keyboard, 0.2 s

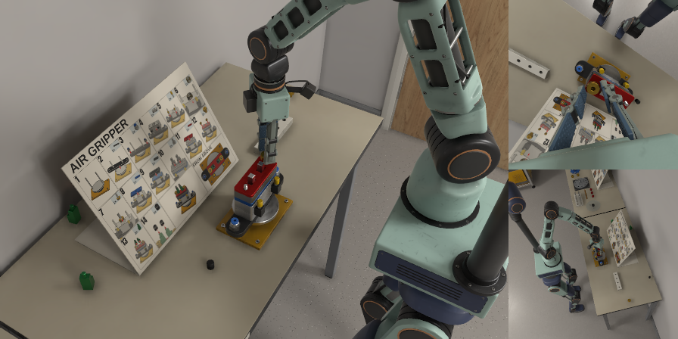R 41 866 901, 0 100 0, 28 0 -96, 33. Base. Camera 1054, 1 72 69, 100 -1 0

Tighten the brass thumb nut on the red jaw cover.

> q24
